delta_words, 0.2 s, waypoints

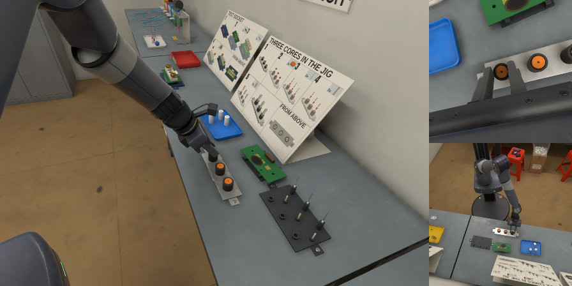R 9 466 525, 54 82 20, 35 0 -94, 25. Base. Camera 516, 2 64 77, 100 -3 0

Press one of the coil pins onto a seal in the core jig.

R left 2 up 13 near 1 B500500500
